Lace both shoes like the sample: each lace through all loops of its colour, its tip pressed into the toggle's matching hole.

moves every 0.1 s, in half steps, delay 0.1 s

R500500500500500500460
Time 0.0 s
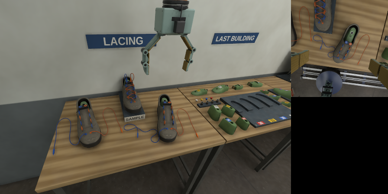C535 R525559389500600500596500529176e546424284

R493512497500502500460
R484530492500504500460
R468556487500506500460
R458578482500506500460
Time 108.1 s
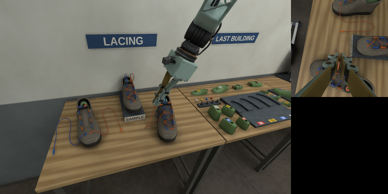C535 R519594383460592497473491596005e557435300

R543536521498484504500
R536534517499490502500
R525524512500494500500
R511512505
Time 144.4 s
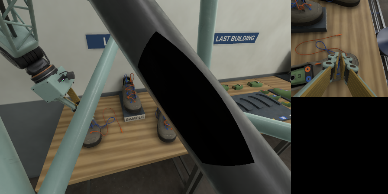C535 R435609366542590509510505401005e469466290

hold
hold
hold
hold
R492508498
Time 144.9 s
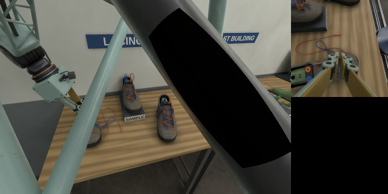C535 R435609366541591509510505401005e469466290

R484514497498498499500
R479518497
R481516498501498503500
R479512497502498505500
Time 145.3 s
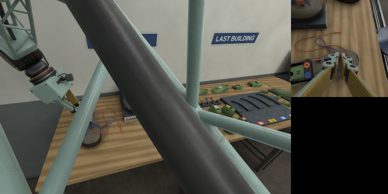C535 R431612365542590508511504401005e467469290

R481510498501500507500
R485510499498500513500
R491510500498500519500
R498506499498500528500
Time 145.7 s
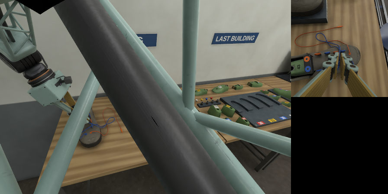C535 R428615365535593508511505401005e467468290

R503506499497500534500
R504504500494500535500
R504504502496500531500
R502502501498500519500
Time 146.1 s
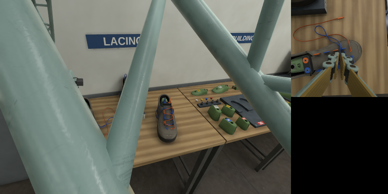C535 R428616365516598507510505401005e476461291

R502500501498500508510
R500500500497500501505
R500500500
hold
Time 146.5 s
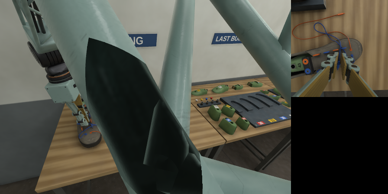C535 R428616365510599506510505401011e480457291

R500498500
R502480501501492503500
R500462500504482506513
R493454497503476508500
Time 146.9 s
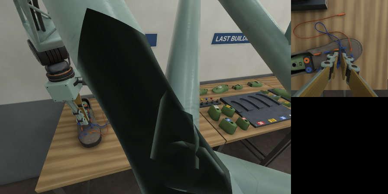C535 R428614365508599507514505401011e481456291

R481466493503472508500
R464484492502470510500
R453494487502472510500
R459512489501478507500
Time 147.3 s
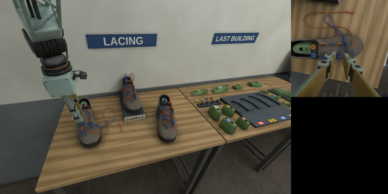C535 R423607364500600510534509406024e484450286

R473524492499486506500
R488532497498492504500
R498538499
R502534501
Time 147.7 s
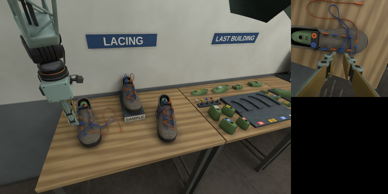C535 R418612362496600509542510410024e482452287

R504526502
R502514501
hold
hold
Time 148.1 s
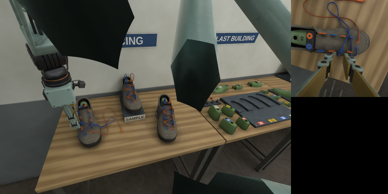C535 R418617362496600509542510410024e481455289

hold
R500502500500500500476
hold
R500500500
hold
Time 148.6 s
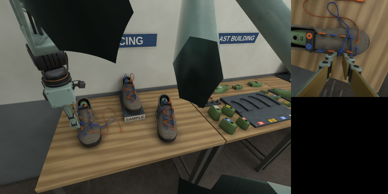C535 R418617362496599509542510410012e481455289

hold
hold
R496500498
R480498491
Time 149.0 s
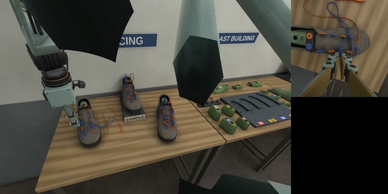C535 R418617362496599509542510410005e481455289

R461496484
R450488479500498500500
R452476480502496501500
R460444486502490501500
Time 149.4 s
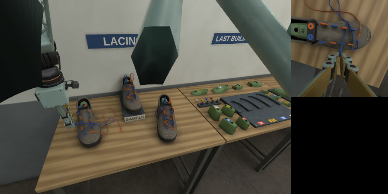C535 R412616359496600509543510410005e477456287

R470412493500482500500
R478378500498474499500
R478356505498470499500
R478344505498470499500
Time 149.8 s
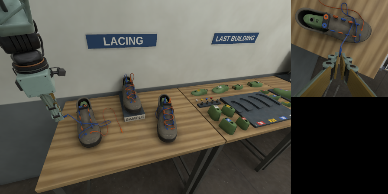C535 R405599358495599510553511416005e479449280

R478342505499468497500
R478342505499468497500
R478342505501468498500
R478342505501468498500
